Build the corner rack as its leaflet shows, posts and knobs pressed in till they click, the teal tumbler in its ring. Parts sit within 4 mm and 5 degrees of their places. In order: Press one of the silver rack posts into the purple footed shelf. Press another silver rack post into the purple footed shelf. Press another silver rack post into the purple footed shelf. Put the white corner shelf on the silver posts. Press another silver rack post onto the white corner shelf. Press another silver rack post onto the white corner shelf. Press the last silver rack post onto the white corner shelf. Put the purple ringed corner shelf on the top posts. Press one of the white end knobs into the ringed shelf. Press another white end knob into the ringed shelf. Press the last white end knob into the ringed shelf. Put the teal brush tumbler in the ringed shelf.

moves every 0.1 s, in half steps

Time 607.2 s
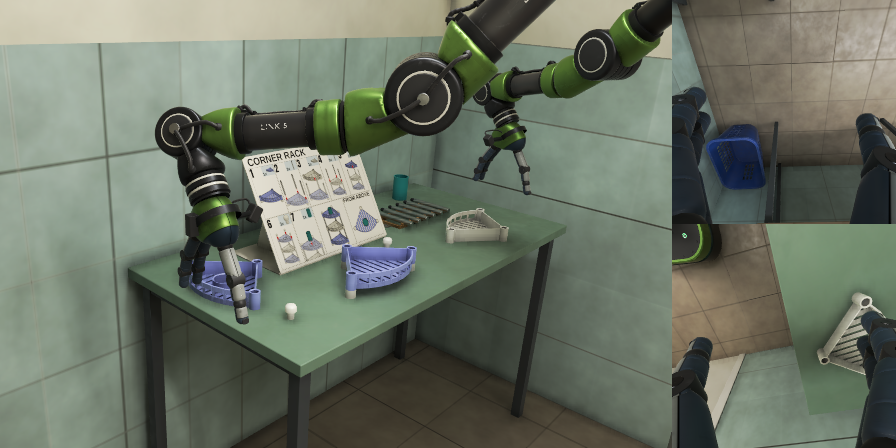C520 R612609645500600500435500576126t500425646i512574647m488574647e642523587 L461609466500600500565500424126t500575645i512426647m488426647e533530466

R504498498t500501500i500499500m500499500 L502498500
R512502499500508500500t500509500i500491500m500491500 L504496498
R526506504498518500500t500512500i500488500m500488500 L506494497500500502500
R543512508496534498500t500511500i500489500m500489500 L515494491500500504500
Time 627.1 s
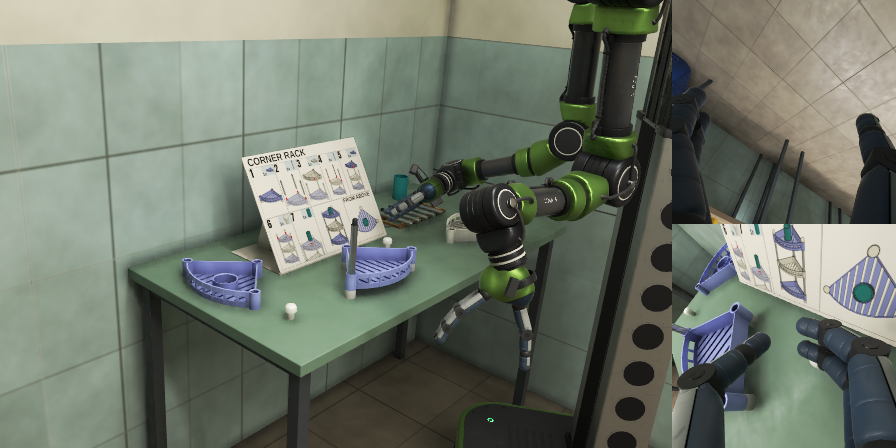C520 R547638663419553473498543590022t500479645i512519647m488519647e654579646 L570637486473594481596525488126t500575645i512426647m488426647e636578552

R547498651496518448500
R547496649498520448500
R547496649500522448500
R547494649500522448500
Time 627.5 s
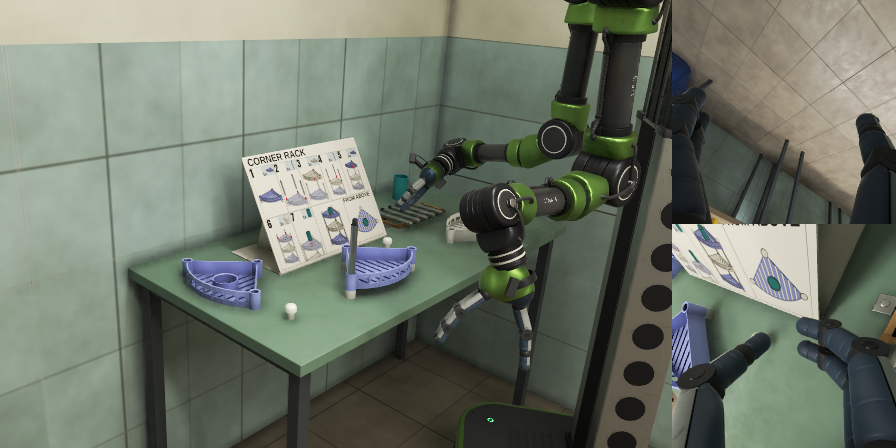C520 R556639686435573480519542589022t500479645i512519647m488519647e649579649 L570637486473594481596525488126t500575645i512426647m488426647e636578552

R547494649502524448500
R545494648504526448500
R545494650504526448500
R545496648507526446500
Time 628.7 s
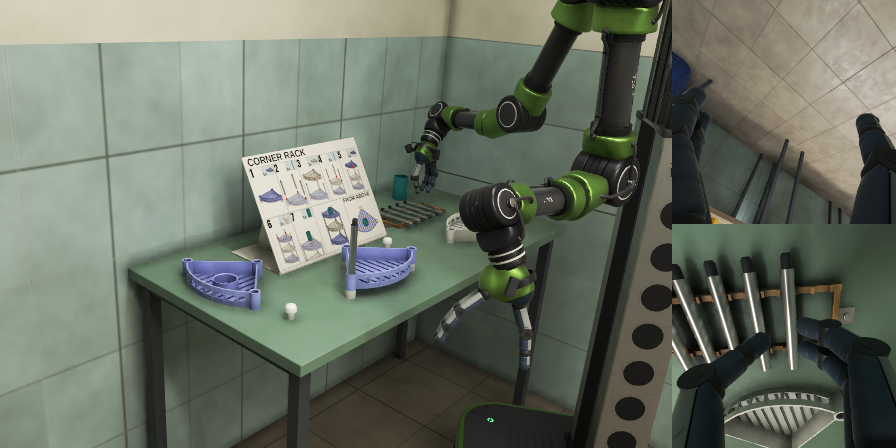C520 R577645746499600499567501574022t500479645i512519647m488519647e630571684 L570637486473594481596525488126t500575645i512426647m488426647e636578552

hold
R504506502502500498500
hold
hold
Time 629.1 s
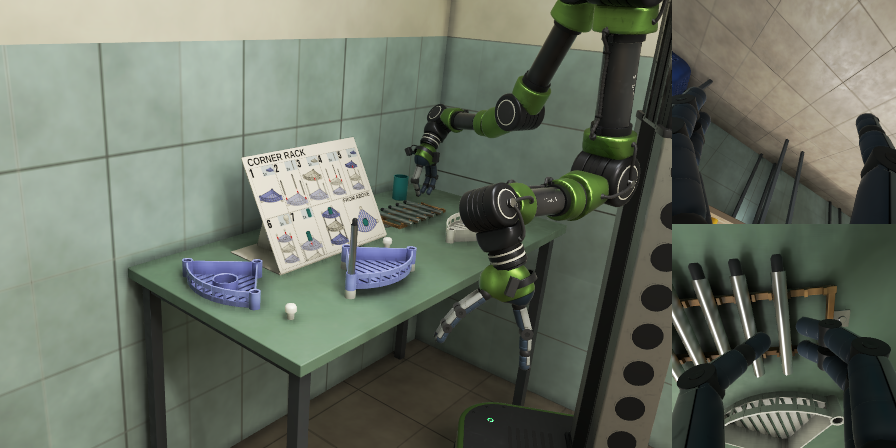C520 R578647747500600500567500574022t500479645i512519647m488519647e629570686 L570637486473594481596525488126t500575645i512426647m488426647e636578552

hold
R500518498
R500538498
R500552498
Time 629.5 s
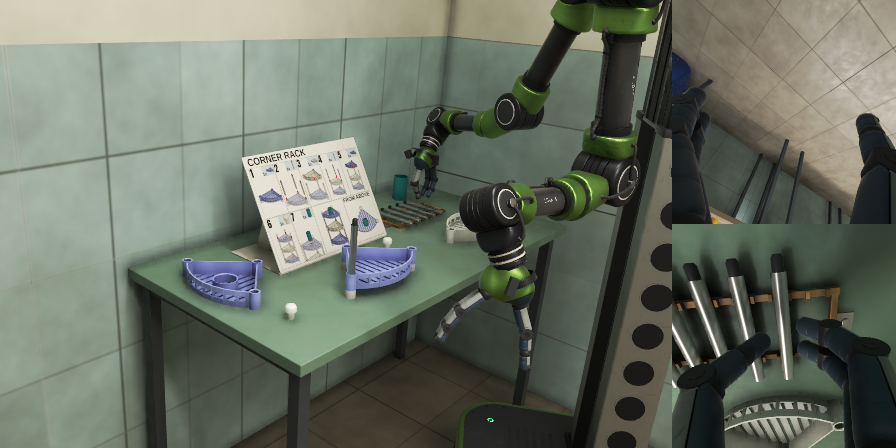C520 R578650747500600500567500574022t500479645i512519647m488519647e629570686 L570637486473594481596525488126t500575645i512426647m488426647e636578552

R500552498
R500546498
R500536498
R500524498
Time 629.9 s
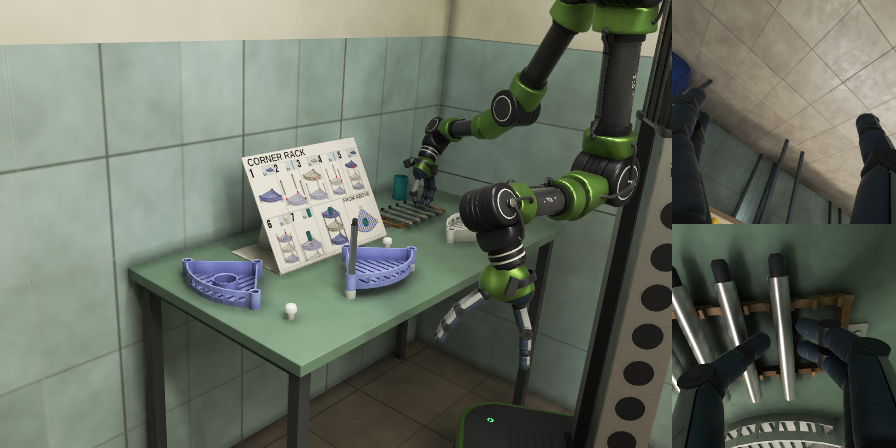C520 R578658747500600500567500574022t500479645i512519647m488519647e627568689 L570637486473594481596525488126t500575645i512426647m488426647e636578552

hold
hold
R502500498
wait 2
Rt500505500i500494500m500495500
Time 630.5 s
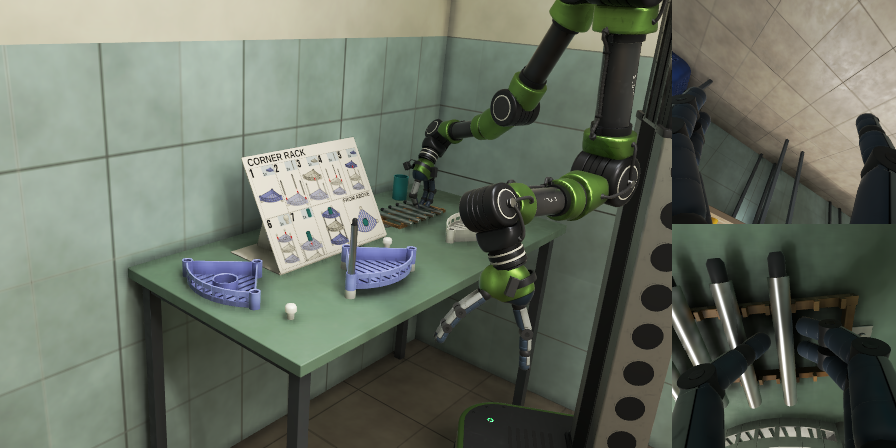C520 R578659746500600500567500574022t500479645i512519647m488519647e627568690 L570637486473594481596525488126t500575645i512426647m488426647e636578552

hold
Rt500505500m500495500
Rt500505500i500494500m500494500
Rt500501500i500499500m500494500
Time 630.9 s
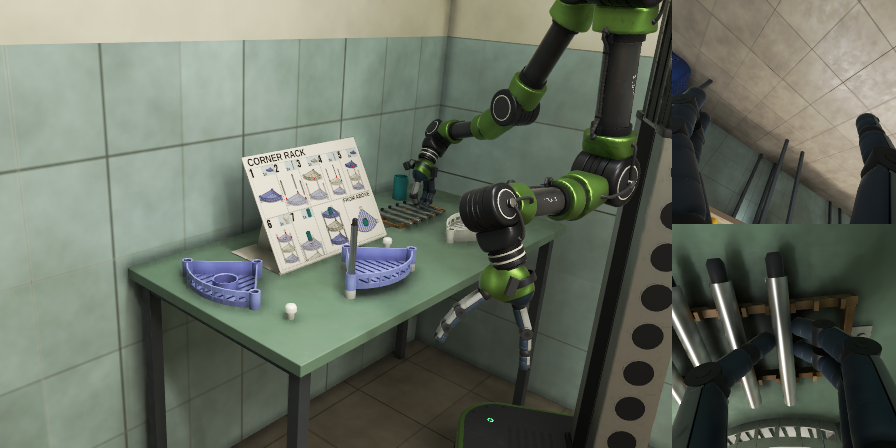C520 R578659746500600500567500574013t500484646i512514648m488514647e627568690 L570637486473594481596525488126t500575645i512426647m488426647e636578552

Rt500505498i500495498m500496498
Rt500515493i500488495m500489495
Rt500524487i500481491m500483491
R500482498t500524487i500480491m500481491
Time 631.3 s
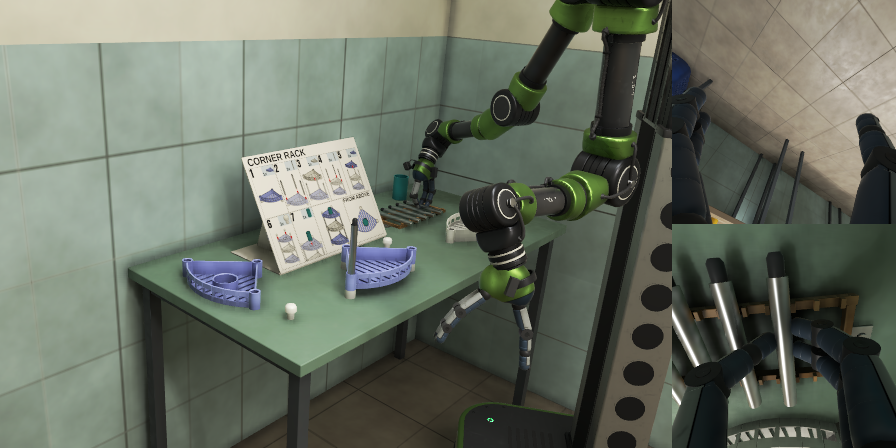C520 R578659746500600500567500574009t500486644i512513647m488513647e627568690 L570637486473594481596524488126t500575645i512426647m488426647e636578552

R498456498500500502500i500480490
R491434485499498508500t500522489i500479490
R481426464500494518500m500480490
R469432437503488530500
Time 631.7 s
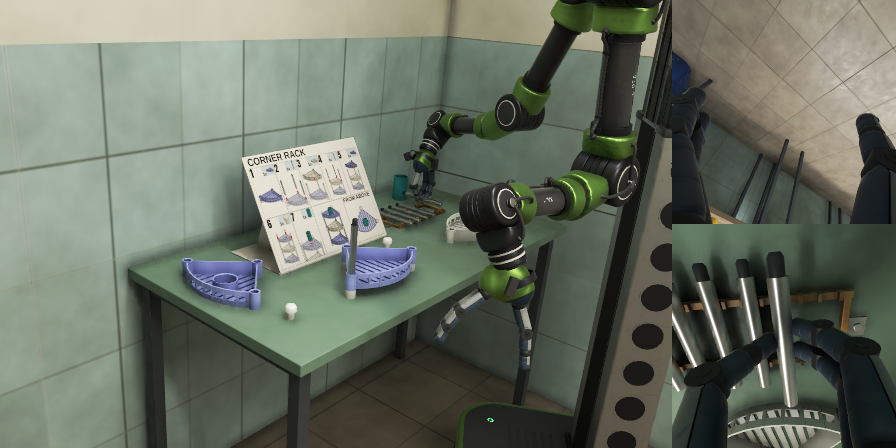C520 R576650744495600500566503575009t500487644i512513647m488513647e629570685 L570637486473594481596524488126t500575645i512426647m488426647e636578552

R457444412504480543500
R449454393508476551500
R444458381507474557500
R443462373509472559500
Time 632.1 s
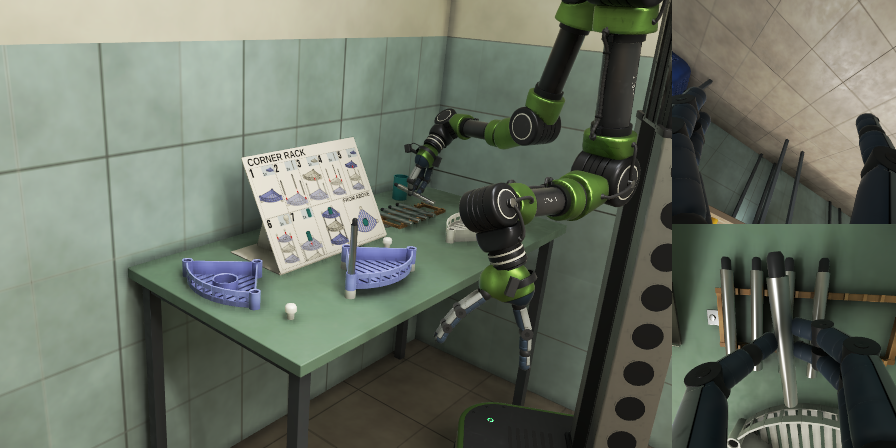C520 R567643728469595502553515583009t500487644i512513647m488513646e636576671 L570637486473594481596524488126t500575645i512426647m488426647e636578552

R443462369509470559500
R441464366509470557500
R439464366509472557500
R437466364509472555500
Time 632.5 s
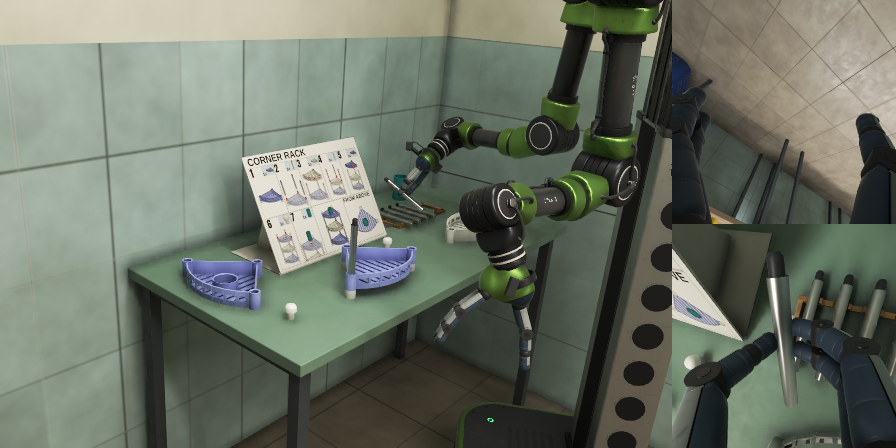C520 R556637707442581500533524591009t500487644i512513647m488513646e643579656 L570637486473594481596524488126t500575645i512426647m488426647e636578552

R437466366509474555500
R435468366509474555500t500521490
R435470366509476555500
R435472366509480555500
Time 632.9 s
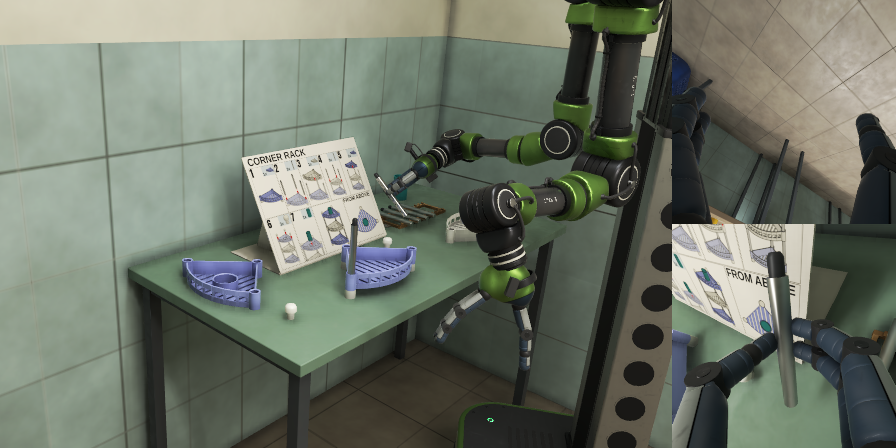C520 R545631686421561495513525596009t500487644i512513647m488513646e650579648 L570637486473594481596524488126t500575645i512426647m488426647e636578552

R435472364510482553500
R435474364510484551500
R438474362510486551500
R437474364512486549500
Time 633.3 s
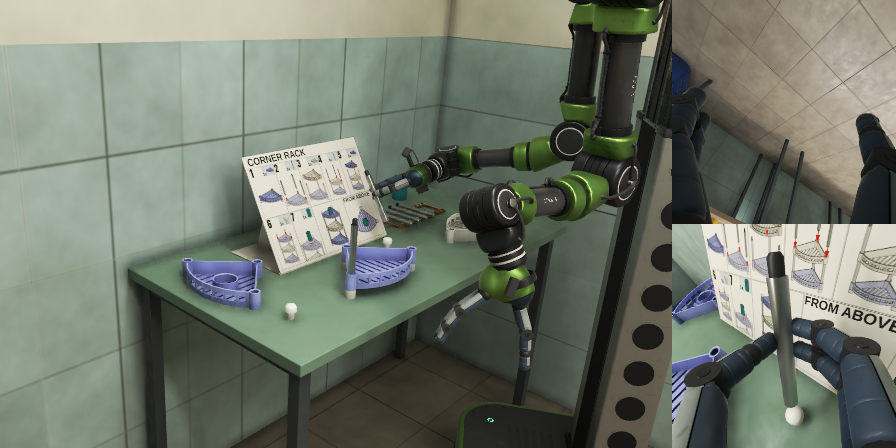C520 R534626665408538491499521598009t500487644i512513647m488513646e654579646 L570637486473594481596524488126t500575645i512426647m488426647e636578552

R438474362512488547500
R437474364514486545500
R438476362516486546500
R443484367517486542500
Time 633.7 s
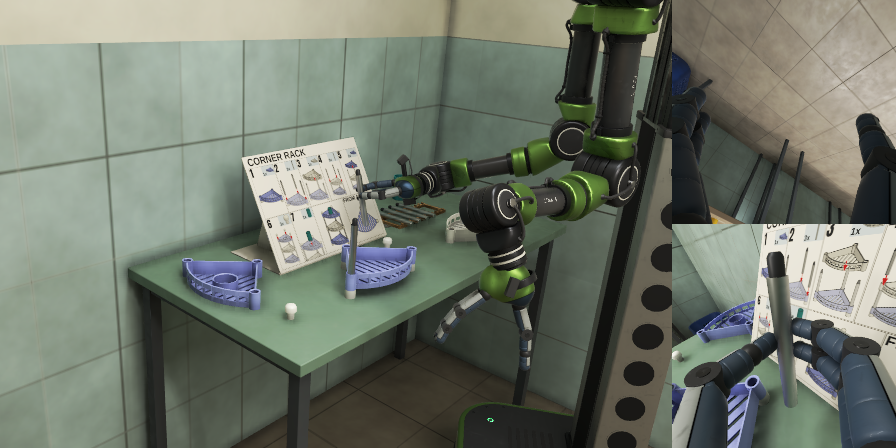C520 R524622644402515486488511599009t500487644i512513647m488513646e653579649 L570637486473594481596524488126t500575645i512426647m488426647e636578552

R448496375517488538500
R461514396514490529500
R474532426510492519500
R486536455507494511500
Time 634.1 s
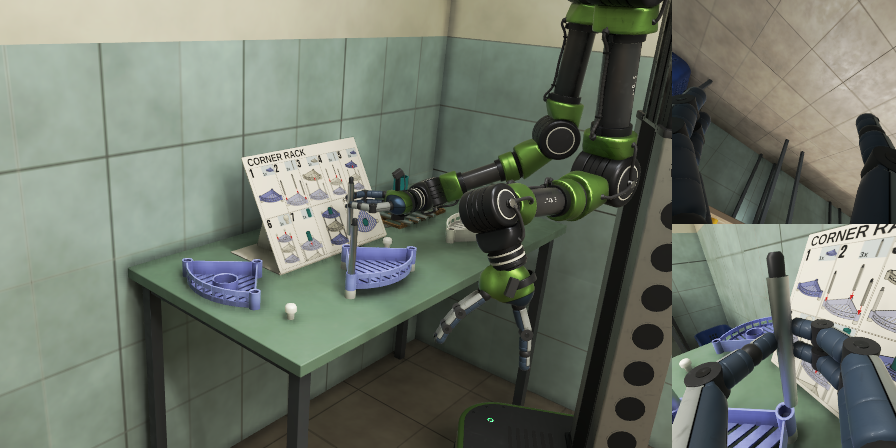C520 R517624628402501482482502598009t500487644i512513647m488513646e644579651 L570637486473595481596524488126t500575645i512426647m488426647e636578552

R494526479
R499514492502498502500
hold
hold
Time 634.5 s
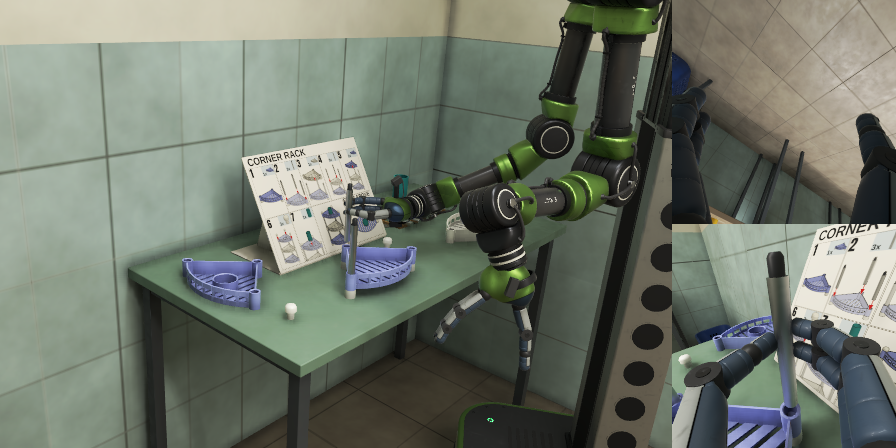C520 R517627627402500481481500598009t500487644i512513647m488513646e640579651 L570637486473594481596525488126t500575645i512426647m488426647e636578552

Rt500520491i500478489m500479490
hold
hold
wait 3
R502502500
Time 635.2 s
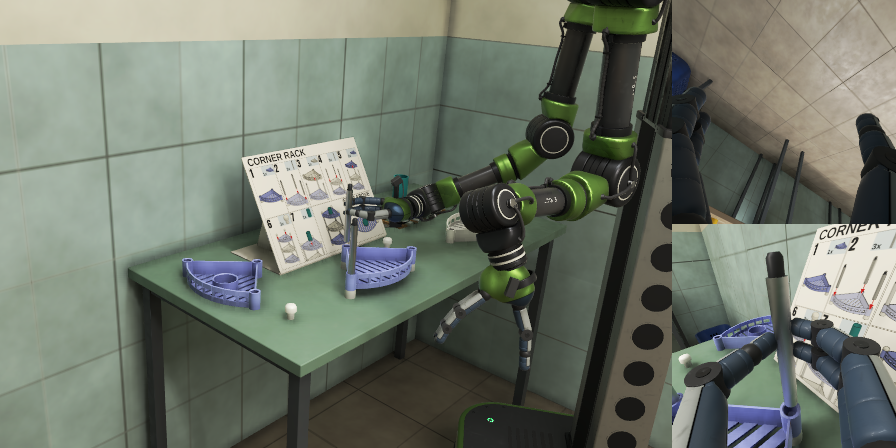C520 R517627627402500481481500598009t500486644i512513647m488513646e640579651 L570637486473594481596524488126t500575645i512426647m488426647e636578552

R502506500500500502500
R504510498498500504500
R504512498
R506512499
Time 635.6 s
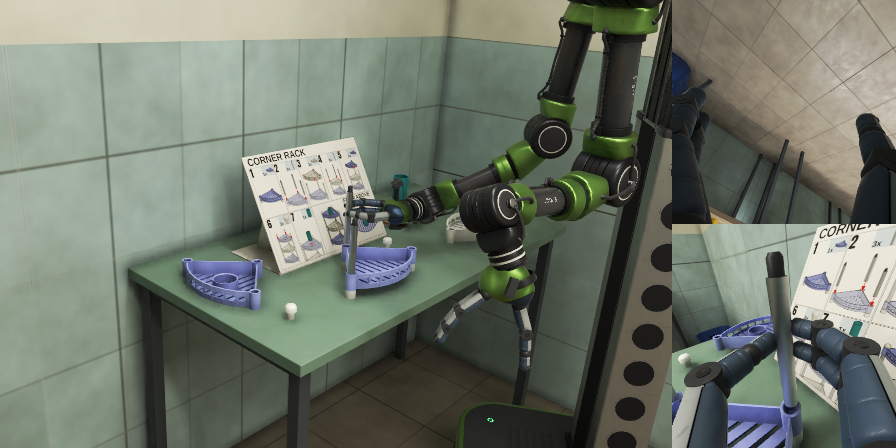C520 R517628626402499481481501598009t500486644i512513647m488513646e638579651 L570637486473594481596524488126t500575645i512426647m488426647e636578552

R504512500
R504514500
R502514502
R502514502
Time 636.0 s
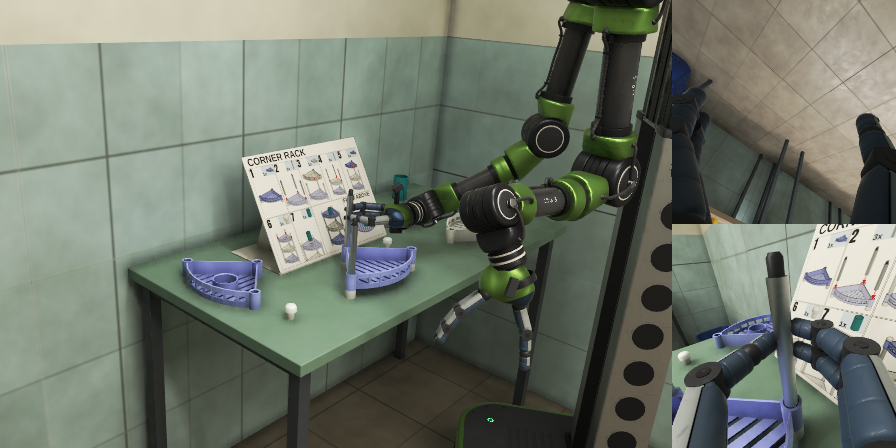C520 R517630626402499481481501598009t500486644i512513647m488513646e637578651 L570637486473594481596525488126t500575645i512426647m488426647e636578552

R500512502
R502512500
R502512500
R502514500
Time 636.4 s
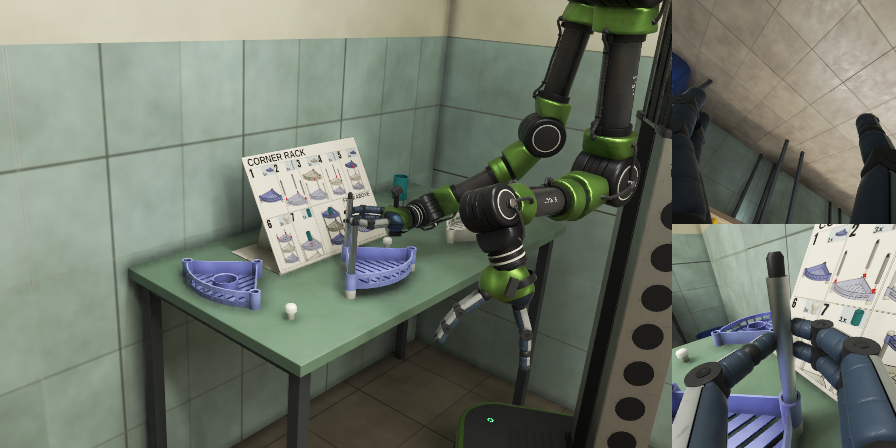C520 R517633626402498481481501598009t500486644i512513647m488513646e635578651 L570637486473594481596524488126t500575645i512426647m488426647e636578552

R502514500
R502514500
R502512500
R502516500
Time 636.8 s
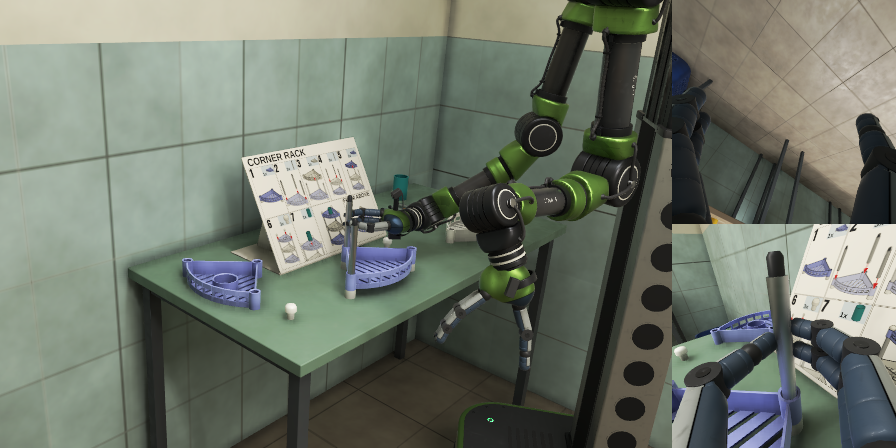C520 R517634626402498481481501598009t500486644i512513647m488513646e632578651 L570637486473594481596525488126t500575645i512426647m488426647e636578552

R504516500
R504516500
hold
hold
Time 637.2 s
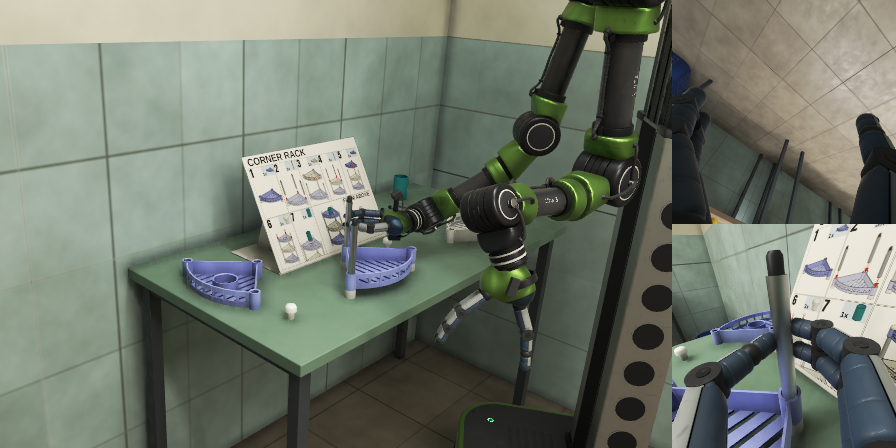C520 R517635626402497481481501598010t500486644i512513647m488513646e631577651 L570637486473594481596525488126t500575645i512426647m488426647e636578552

hold
R504510502500500498500t500517492i500486494m500487494
R502506502t500505498i500496498m500496498
R502504502500500500500t500499500i500501500m500501500
R500500502t500498500i500502500m500502500
Rt500497500i500503500m500503500
R500494500t500497500i500503500m500503500
